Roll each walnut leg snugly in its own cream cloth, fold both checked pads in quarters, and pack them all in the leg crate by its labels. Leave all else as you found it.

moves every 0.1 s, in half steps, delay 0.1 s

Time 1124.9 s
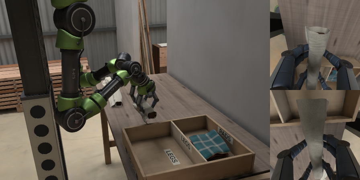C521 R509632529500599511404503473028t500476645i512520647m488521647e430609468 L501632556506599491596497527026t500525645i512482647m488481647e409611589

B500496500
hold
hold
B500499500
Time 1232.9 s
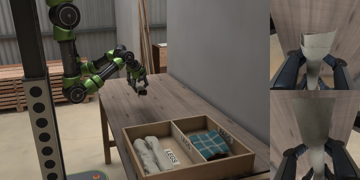C521 R501633596501599511403504474001t500490643i512507645m488510645e416611542 L493633623506599491597496525000t500510643i512496645m488495645e396611647

hold
B500499500
B500498500
B500498500
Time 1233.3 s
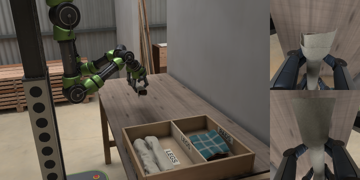C521 R501633596501599511403504474001t500490643i512507645m488510645e416611542 L493633623506599491597496525000t500510643i512496645m488495645e396611647

B500497500
B500496500
B500496501
B500496501
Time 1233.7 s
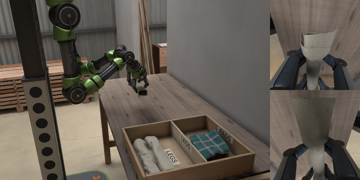C521 R502633594501599511403504474001t500490643i512507645m488510645e417611541 L494633621506599491597496525000t500510643i512496645m488495645e397611646

B500496500
B500495499
B500494500
B500494500
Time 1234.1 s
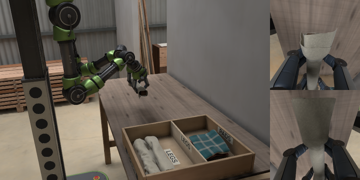C521 R502633592501599511403504474001t500490643i512507645m488510645e417611539 L494633619506599491597496525000t500510643i512496645m488495645e397611644

B500493500
B500493500
B500492500
B500492500
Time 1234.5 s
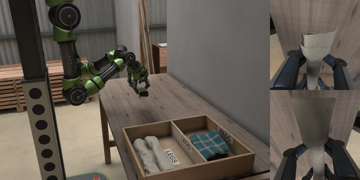C521 R503633589501599511404504474001t500490643i512507645m488510645e418611536 L495633616506599491597496525000t500510643i512496645m488495645e398611641

B500491500
B500491500
B500490500
B500490500
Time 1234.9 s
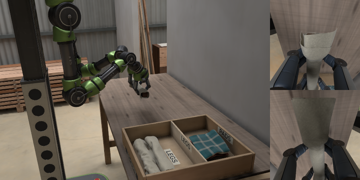C521 R504633586501599511404504474001t500490643i512507645m488510645e419611533 L496633613506599491597496525000t500510643i512496645m488495645e399611637

B500490500
B500489500
B500489501
B500488501
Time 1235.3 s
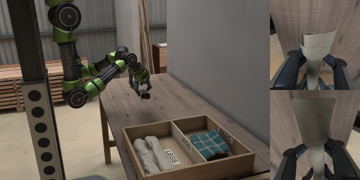C521 R505633581501599511404504474001t500490643i512507645m488510645e420611528 L497633608506599491597496525000t500510643i512496645m488495645e400611633

B500488500
B500488500
B500487500
B500486500
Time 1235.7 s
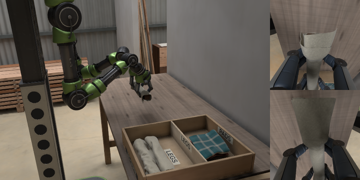C521 R506633576501599511404504474001t500490643i512507645m488510645e421611523 L498633603506599491597496525000t500510643i512496645m488495645e401611628

B500486500
B499487500
B499486500
B500485500
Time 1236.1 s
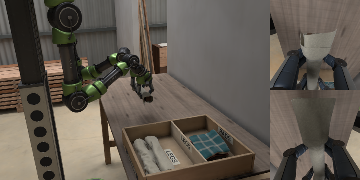C521 R508633570501599511404504474001t500490643i512507645m488510645e423611517 L500633597506599491597497525000t500510643i512496645m488495645e403611622

B500485500
B500485500
B500485500
B500484500
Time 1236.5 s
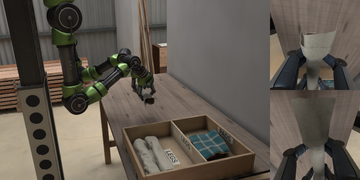C521 R510633564501599511404504474001t500490643i512507645m488510645e425611511 L502633591506599491597496525000t500510643i512496645m488495645e404611615

B500484500
B500484500
B500484500
B500483500
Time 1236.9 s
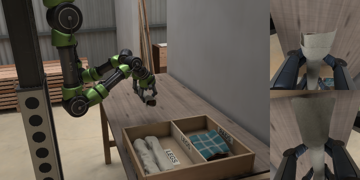C521 R511633557501599511404504474001t500490643i512507645m488510645e426611504 L503633584506599491597496525000t500510643i512496645m488495645e406611609

B500483500
B500483500
B500483501
B500483501
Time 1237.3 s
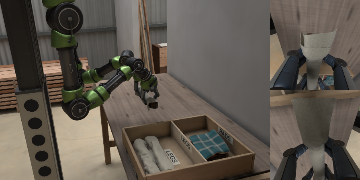C521 R513633550501599511404504474001t500490643i512507645m488510645e428611497 L505633577506599491597496525000t500510643i512496645m488495645e408611601

B500483500
B500483500
B499483500
B499482500
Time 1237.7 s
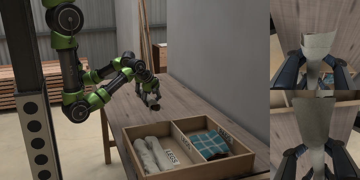C521 R515633543501599511404504474001t500490643i512507645m488510645e430611490 L507633569506599491597496525000t500510643i512496645m488495645e410611594

B500482500
B500482500
B500483500
B500483500
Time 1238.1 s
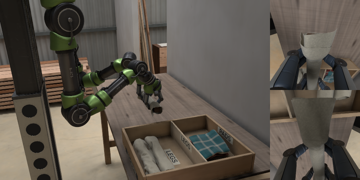C521 R517633535501599511404504474001t500490643i512507645m488510645e432611482 L509633562506599491597496525000t500510643i512496645m488495645e412611587

B500482500
B500482500
B500482500
B500483500
